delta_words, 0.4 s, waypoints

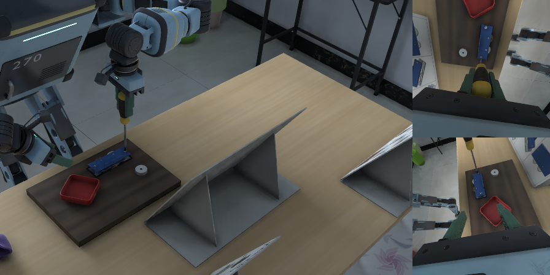R -296 969 1091, 49 71 50, 71 0 -70, 70. L -145 922 1241, 0 100 -1, -64 1 77, 29. Base. Camera 1895, 5 63 78, 100 -8 0

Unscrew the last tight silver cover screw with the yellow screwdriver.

R right 0 L down 3 near 1 ccw 54 close 29 B500500500
